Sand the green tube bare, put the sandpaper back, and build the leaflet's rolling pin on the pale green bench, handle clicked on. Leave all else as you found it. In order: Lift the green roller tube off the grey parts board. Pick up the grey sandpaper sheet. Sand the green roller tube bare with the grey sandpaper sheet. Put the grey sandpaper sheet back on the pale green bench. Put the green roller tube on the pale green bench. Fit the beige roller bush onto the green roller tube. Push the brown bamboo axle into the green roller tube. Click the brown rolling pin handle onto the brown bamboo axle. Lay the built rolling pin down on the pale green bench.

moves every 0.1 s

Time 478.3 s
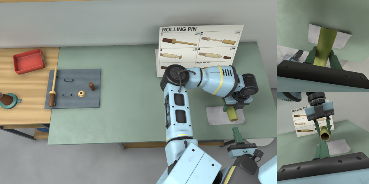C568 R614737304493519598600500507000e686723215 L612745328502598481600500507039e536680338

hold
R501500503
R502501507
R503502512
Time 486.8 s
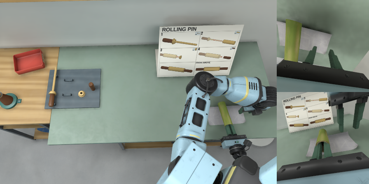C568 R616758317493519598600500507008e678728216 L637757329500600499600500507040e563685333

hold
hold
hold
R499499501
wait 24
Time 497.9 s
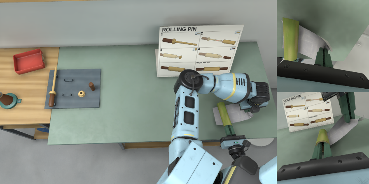C568 R615759316493519598600500507008e677728217 L637751329521598494597479509003e550686336

R506493500 L500481502498500493500
R509487501 L501466505498499488500
R512483501 L501458506497498485500
R517479501 L498455506496498484500
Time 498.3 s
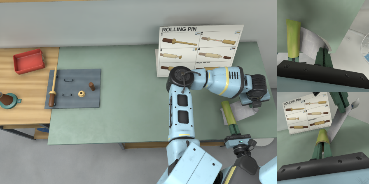C568 R620752317493519598600500507008e681726216 L637735331539591491592462512003e541682337

R523479502 L495462504496498485500
R531479503 L489475502497498487497
R538480503 L482488500497498489500
R537488503 L478505499498499493505
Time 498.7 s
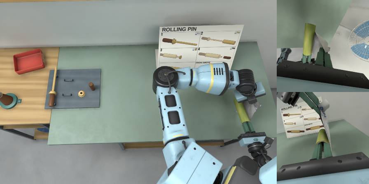C568 R632745318493519598600500507008e692718213 L633726332554583489584447516002e527682337

R532498503 L476520499499500497500e472504494
R526512502 L476535499500500501497e480506495
R524521502500500500500 L476544499502501505500
R526529502 L477549498504501508505
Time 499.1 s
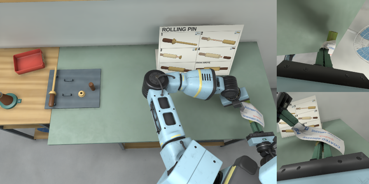C568 R645750319492519598600500508008e696717208 L621742331553584490585449515002e517685334

R529528503 L478546498506501509500
R535523502 L477545498508501511500
R539515502 L478540498509501512497
R534507502 L483528499507501510500
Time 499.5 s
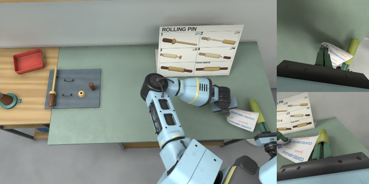C568 R661758320493519598600500507008e696720203 L612760330539592499592461508001e516689333

R524504502e504496495 L487519499505500507520
R512500501 L493509500503500504500
hold
hold
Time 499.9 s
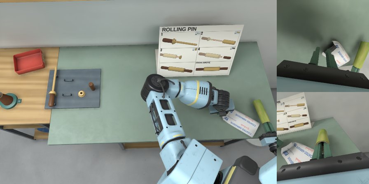C568 R665759320493519598600500507007e698719201 L609763330534594502594466507022e517690333

R500500499 L500499500
R500499493 L498492500
R501499484 L497485499500500502540
R502498471 L499477498500500506540
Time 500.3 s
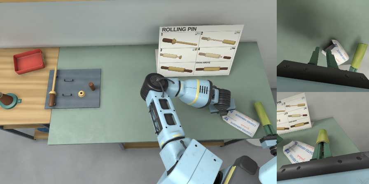C568 R666758315493519598600500507007e699719198 L608759330532595502594468507031e516689333

R503498459 L504473496499500510540
R504498453 L511474495499500514534
R502498454 L518479494499500516500
R493498460 L527484497499500515500e555490507
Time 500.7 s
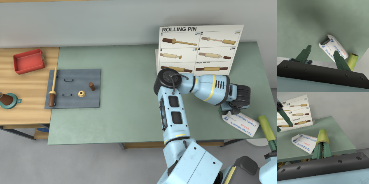C568 R667758296493520598600500507007e704717182 L614748328513599501599487508072e529685337

R482498467 L532489499499500513500
R469498475 L530493500499500510500
R460498482 L522496500500500505500
R455498486e490513506 L511498500500500502500
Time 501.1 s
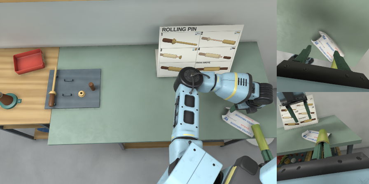C568 R652757285493519598600500507007e702719175 L626746328500600500600500508072e549683337

R457499488e489514508 L503500500
R467499491e489512506
R478499494
R490499497
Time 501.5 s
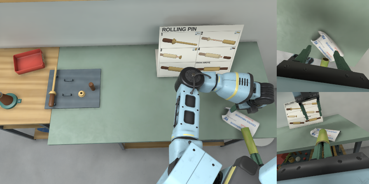C568 R640756282493519598600500507008e698724178 L626746328500600500600500508072e550682337

R496501499
hold
R500500500
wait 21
L500500500500501500484
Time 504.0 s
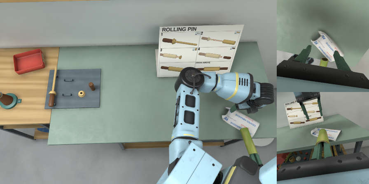C568 R639757282493519598600500508008e698724178 L626746328500600500600500508072e550683337

L502503499500503500500
L503507498500506500500
L505512496500510500500
L507515494500513500500
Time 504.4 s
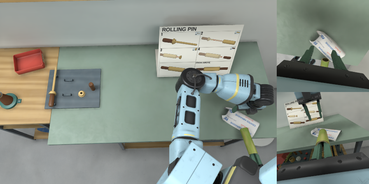C568 R639757282493519598600500508008e698724178 L627749328500600500600500499056e552684336

L508518493500515500500
L508519493501516500500
L509519493501517499500
L509519493500517499500
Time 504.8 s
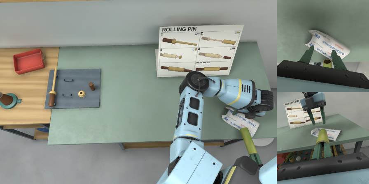C568 R639757282493519598600500508008e698724178 L631757324500600500597500475056e556688334

L508520493500517500500
L508520493500516500500
L508518493500514500500
L506518494500512500500
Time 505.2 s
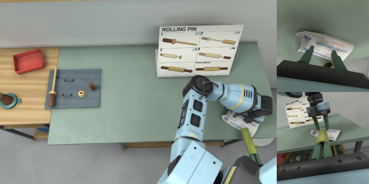C568 R639757282493519598600500508008e698724178 L634765321500600500588500453056e561692332

L504518497500508499500e507505497
L502516499500504499500
L501512499500502500500
L500508499
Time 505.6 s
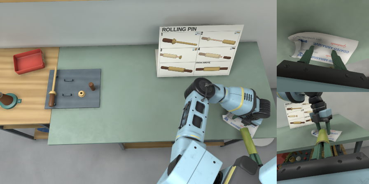C568 R639757282493519598600500508008e698724178 L635771321500600500584500445057e563694331

L500507500500500500497
L500507500500500500496
L500507499499500499500
L499507499499500499503
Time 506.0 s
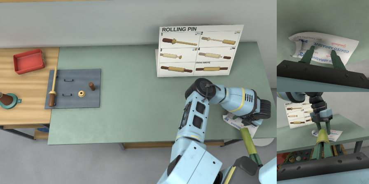C568 R639757281493519598600500508008e698724178 L636771321500600501583501445053e564694331

hold
hold
hold
L499507500499499500490
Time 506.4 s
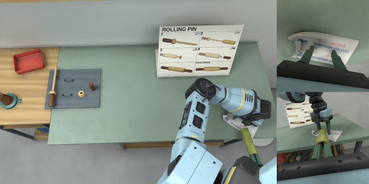C568 R639757281493519598600500508008e698724178 L636771320500600501583501445056e564694331

L499507500499499500490
L498507500499500499490
L498507500499500499490
L498507500499500500490
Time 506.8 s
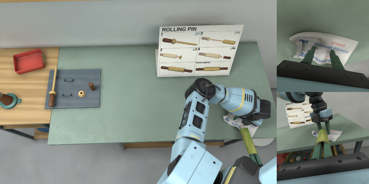C568 R639757281493519598600500508008e698724178 L636771321500600501583500445041e564694331

L499507500499500500490
L499507499499500500490
L499507499499499500490
L498507500499499500490
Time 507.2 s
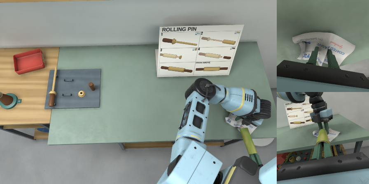C568 R639757281493519598600500508008e698724178 L636771320500600500584500445022e564694331

L498507500499500500490
L498507500500500500490
L498507500500499500490
L497507500499499501495
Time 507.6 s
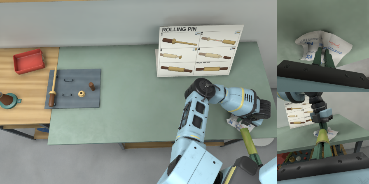C568 R639757281493519598600500508008e698724178 L636771320501600500584500445009e563694331

L497507500499500501500
L498507500
hold
hold
L498499500
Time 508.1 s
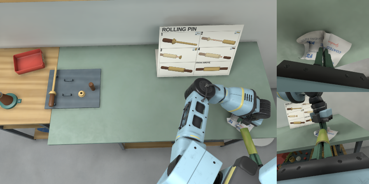C568 R639757281493519598600500508008e698724178 L636771320500600500583500445005e563694331

L498489500
L498472501500499500500
L497459501500498500500
L491460502498494501500
